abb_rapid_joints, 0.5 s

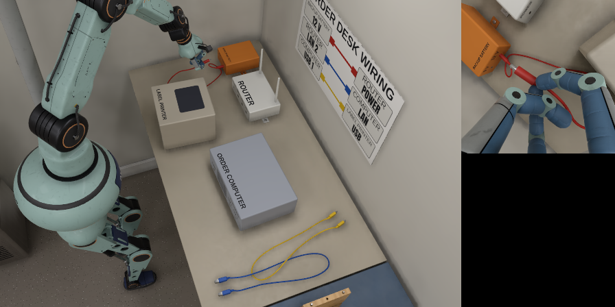R joints -36 32 103 -38 26 -124, 492 294 160, 38 0 -92, -91 -19 -37, 13, tips 0 28 102, 8 1 134, -8 1 134. Torso joints 304. Base. Camera 186 -856 1308, 19 52 -83, 94 -34 1
MoveAbsJ [-35.8,31.6,103.3,-37.7,26.4,-123.6], vmax, fine, tool0;
g_MoveTo 13.3;
Set_thumb [0.0,27.9,101.9];
Set_index [8.2,1.3,134.4];
Set_middle [-7.6,1.0,134.4];
Set_torso [303.5];
Set_base [0.0,0.0,0.0];

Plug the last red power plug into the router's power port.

MoveAbsJ [-28.4,47.0,86.8,-15.0,31.0,-143.2], vmax, fine, tool0;
g_MoveTo 0.5;
Set_thumb [0.0,28.0,101.4];
Set_index [-1.9,0.4,128.5];
Set_middle [2.5,-0.4,128.3];
Set_base [0.1,0.0,0.0];
